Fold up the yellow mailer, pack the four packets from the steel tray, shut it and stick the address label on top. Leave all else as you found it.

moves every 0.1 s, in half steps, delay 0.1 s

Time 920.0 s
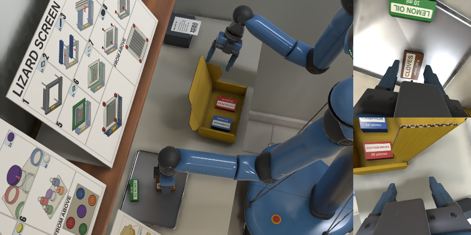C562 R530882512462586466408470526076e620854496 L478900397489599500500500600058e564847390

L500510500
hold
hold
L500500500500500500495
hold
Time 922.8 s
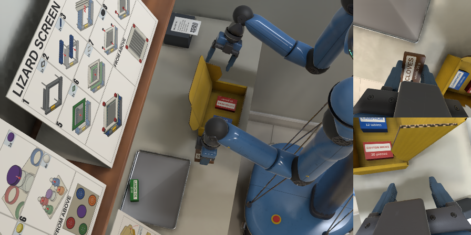C562 R530882512462586466408470526076e620854496 L518883419484599504517499599044e596855388

L553496590504514505500
L540498600504512500500
L530500605504510498500
L526502607503508497500
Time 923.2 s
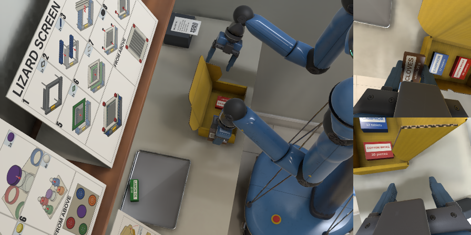C562 R530882512462586466408470526076e620854496 L528882440482598507525498597044e596855390

L527504604499506494500
L529504603496504491500
L531506602492502488500
L529508599494500492500
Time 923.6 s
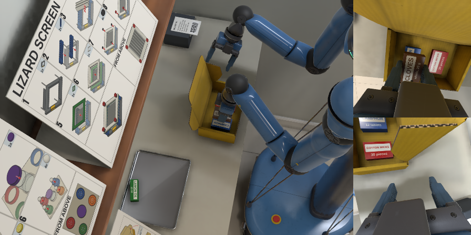C562 R530882512462586466408470526076e620854496 L534883463488599504528500596044e587853402

L524514592
L518534569
L512550541
L506552519
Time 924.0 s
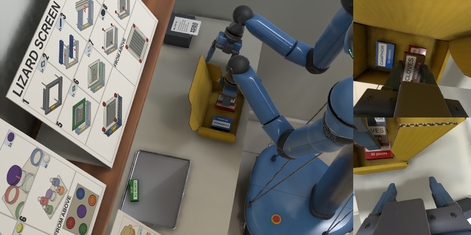C562 R530882512462586466408470526076e620854496 L538890479490599502528501596044e585851411

L501544506
L500534500
L499522498500500500513
L500510500
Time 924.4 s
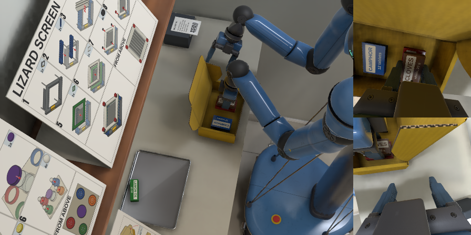C562 R530882512462586466408470526076e620854496 L538898479490599503528500596044e586851410

hold
hold
hold
hold
hold
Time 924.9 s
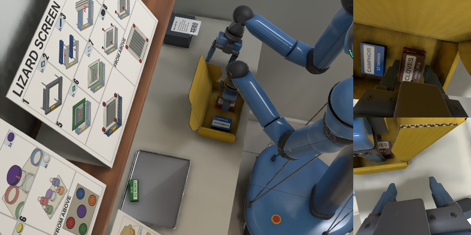C562 R530882512462586466408470526076e620854496 L538898479490599503528500596057e586851410

L500482500
L499462498
L497442488
L493434475
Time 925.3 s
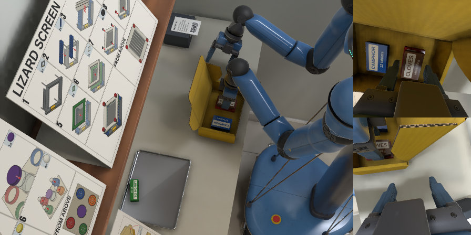C562 R530882512462586466408470526076e620854496 L538890478490599503528500596057e585851410

L485450447
L480472421
L476490403
L475500395
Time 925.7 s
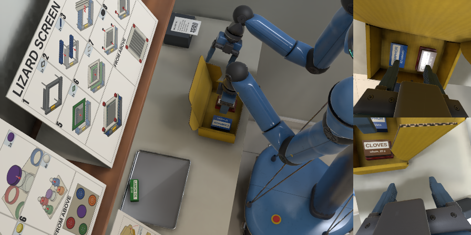C562 R530882512462586466408470526076e620854496 L534883462490599503528500596057e587853402

L474504393499498503500
L472504394500498504500
L470502395499494507500
L468502394500492511536
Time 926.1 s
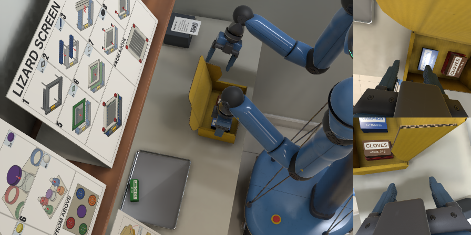C562 R530882512462586466409470526076e620854496 L528883439487599504526500597057e594855391

L459502398500490515500
L447502406501488517500
L425502422500488515500
L409504438500488515500
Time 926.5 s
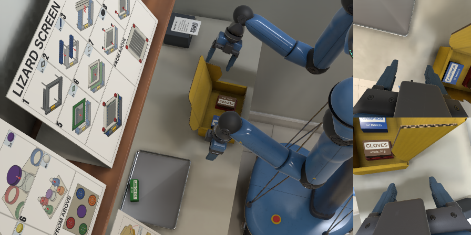C562 R530882512461586466409469526076e620854496 L516884418476597504518501598078e599855387

L397504452500490515500
L393504458500490515500
L392502459500488515500
L393502458501488517500
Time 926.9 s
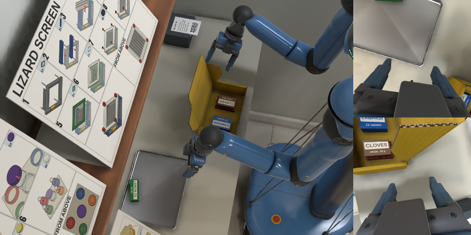C562 R530882512462586466408470527076e620854496 L493885408466594502509501600093e587854390

L393502458501490517500
L394504460500490515500
L394504460502490514500
L396508459502490514500
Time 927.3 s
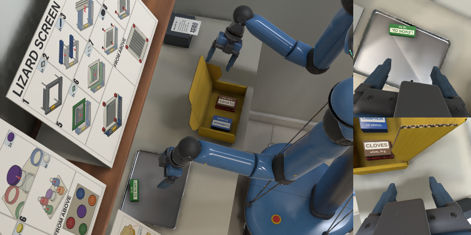C562 R530882512462586466409470526076e620854496 L469885399455589500502501600093e573851390

L407516463500492511500
L421524470501496508500
L442524478501498506500
L465520485
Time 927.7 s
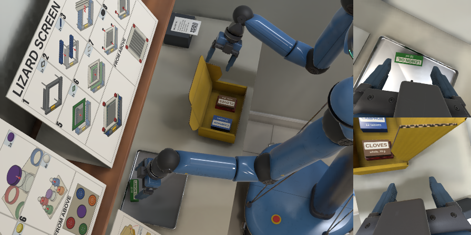C562 R530882512462586466408470526076e620854496 L452890392450587499498500600093e561846389

L482510495
hold
L500500500
hold
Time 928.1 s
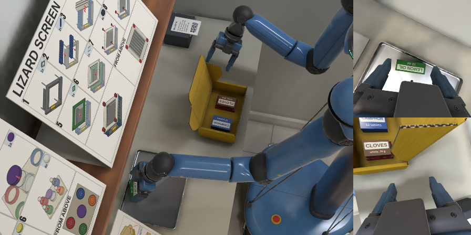C562 R530882512462586466408470526076e620854496 L450892391450586499498500600093e559845389

hold
L500510500
L500520500
L500528500
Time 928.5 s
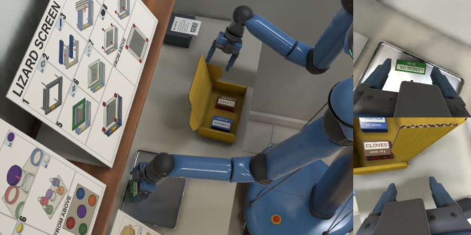C562 R530882512462586466408470526076e620854496 L450894391450586499498500600093e559845389

L498532501
L500530500
L500520500
L500510500
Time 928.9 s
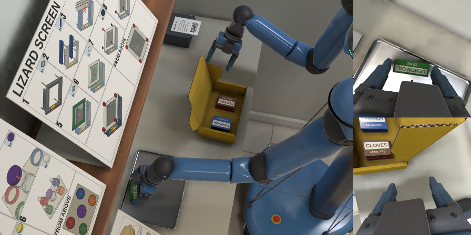C562 R530882512462586466408470526076e620854496 L450900391450586499498500600093e559845389

hold
hold
L502498499500500500495
hold
hold
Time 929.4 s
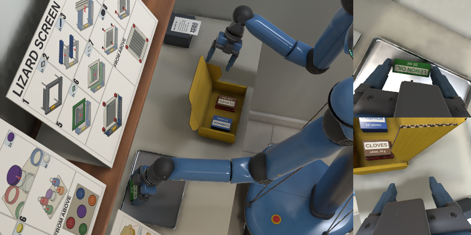C562 R530882512462586466408470526076e620854496 L450901391450586499498500600093e559845389

hold
L500500500500500500495
hold
L500498500500500500495
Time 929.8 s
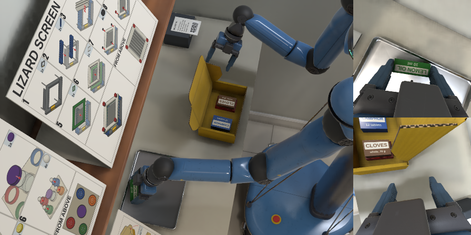C562 R530882512462586466408470526076e620854496 L450901391450586499498500600083e559845389

hold
L500498500500500500495
hold
L500500500
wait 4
L500482500
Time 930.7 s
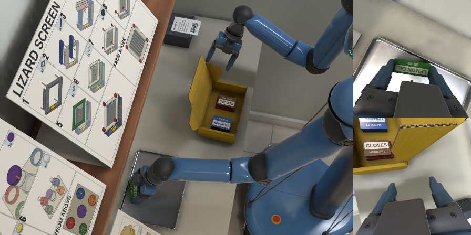C562 R530882512462586466408470526076e620854496 L450901391450587499498500600079e559845389

L500464500
L505446502500502500500
L512432503500506500500
L528436509500518500500
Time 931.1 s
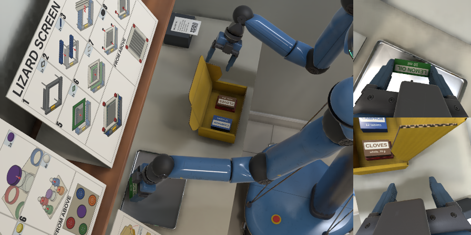C562 R530882512462586466408470526076e620854496 L450891392450586499499500600079e560846388

L544452515500528500500
L551472517500532500500
L554488518499534498500
L557496519499534498500
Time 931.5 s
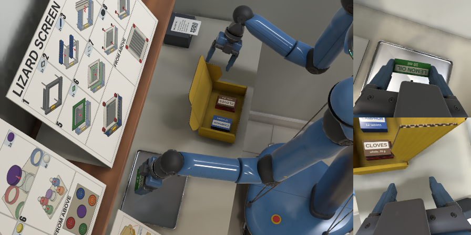C562 R530882512462586466408470526076e620854496 L460882395450586510520500598079e568849387

L557496519502536499500
L554498518502536499500
L554498518500534500500
L556498517500534500500
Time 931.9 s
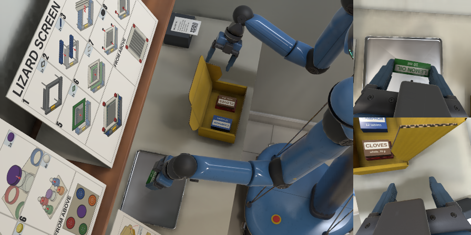C562 R530882512462586466408470526076e620854496 L472881399455586523545500589079e577852386

L558498516500534500500
L556496517500534500500
L556496517499534498500
L558498516499536498500
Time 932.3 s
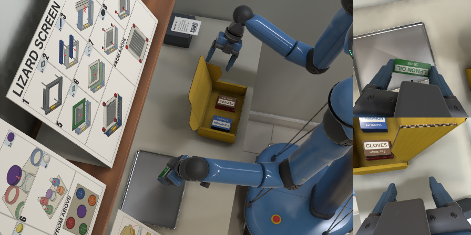C562 R530882512462586466408470526076e620854496 L485881403462586533567501574079e584854386

L556498517500534500500
L546498515502528499500
L535498510502522499500
L520500506500512500500
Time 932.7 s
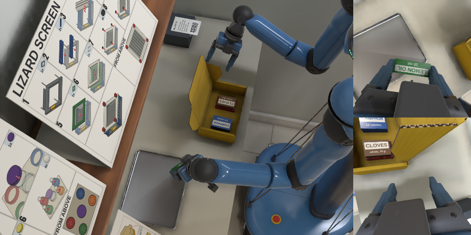C562 R530882512462586466408470526076e620854496 L496880406472586541583500556079e589854386

hold
hold
hold
hold
hold
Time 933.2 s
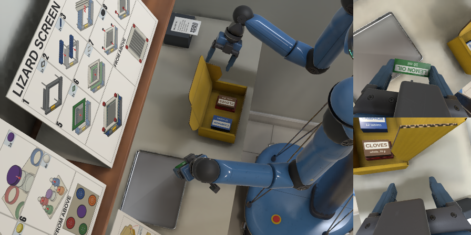C562 R530882512462586466408470526076e620854496 L498880407473586542585500553079e589854386

L499498498
hold
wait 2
B496499500
B484495500
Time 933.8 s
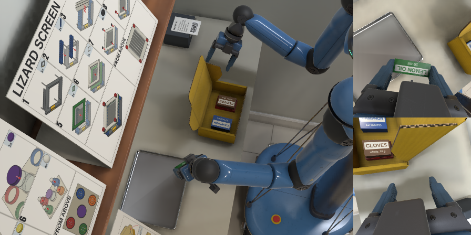C562 R530882512462586466408470526076e621854496 L497880406473586542585500553079e590854386

B470491499
B461488499
B462488499
B471491500
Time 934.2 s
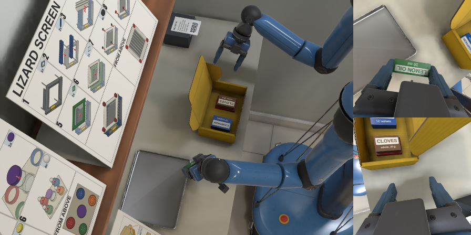C562 R544882512462586466408470527076e636854496 L511880407473587542585500553079e605854386

B487496500
hold
hold
hold
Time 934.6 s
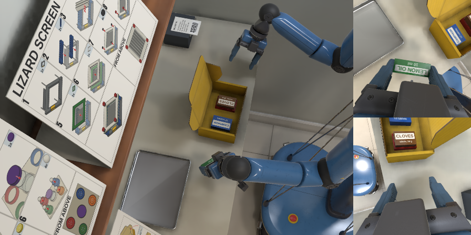C562 R551882513461586466409469527076e640854496 L518880407473586542585501553079e609854387

hold
hold
hold
L502498499
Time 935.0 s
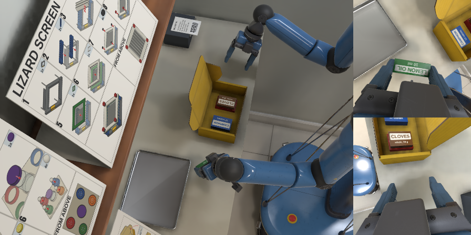C562 R550882513461586466409469527076e640854496 L518880407473586542585501553079e609854387

hold
hold
L499502518500510500500 B500500500
L509500540500522500500
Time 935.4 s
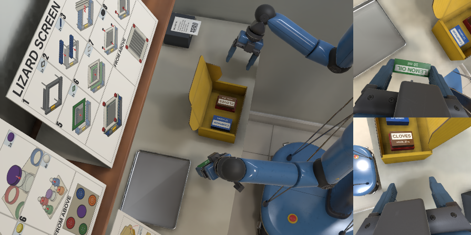C562 R549882513462586466408470527076e640854496 L517881407474587543585500552079e609854387

L518498554500530500500
L520500559500534500500
L519502562500536500500
L517504562502538499500
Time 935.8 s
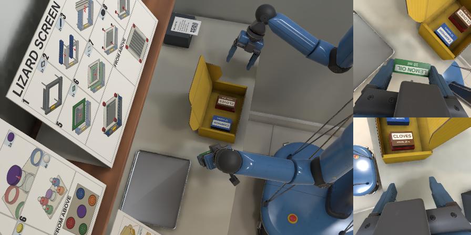C562 R551882513461586466409469527076e640854496 L521881420484587547595501531079e605854388

L517504562502536499500
L521502561500536500500
L523500560500536500500
L523500562499536498500
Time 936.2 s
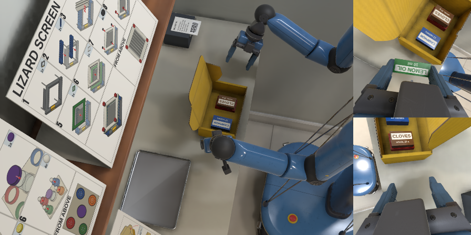C562 R550882513462586466409470527076e640854496 L525882433498587550600500503079e601853391

L521502567500536500500
L520504570502534499500
L516504570502526499500
L513508567500516500500
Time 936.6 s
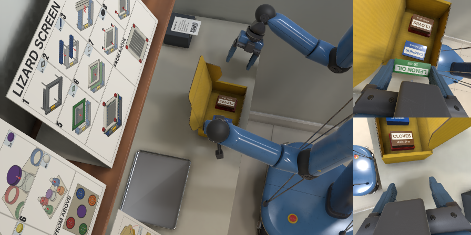C562 R550882513461586466409470527076e640854496 L530882448512587548597500476079e595851396

L509528549500508500500
L506550528
L502552510
L500544500
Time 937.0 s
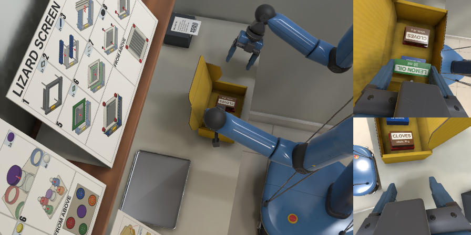C562 R550882513461586466409470527076e640854496 L531890458515587548596499471079e595851398

L499532498
L501522497500498500513
L502510499
hold
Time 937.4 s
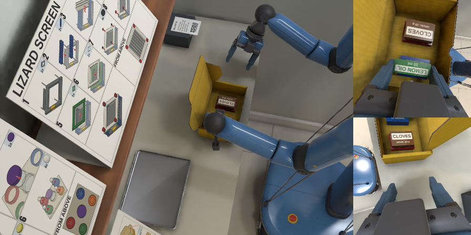C562 R550882513462586466409470527076e640854496 L531897458515586548596500471079e596851398

hold
hold
hold
hold
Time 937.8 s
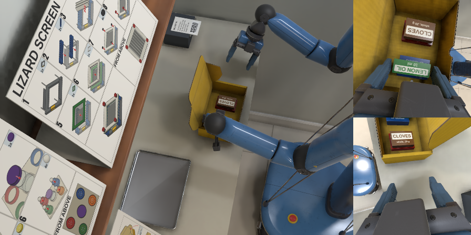C562 R550882513462586466409470527076e640854496 L531897458515587548596500472092e596851398

hold
L502482499
L503462497500500500460
L501444488502500499500
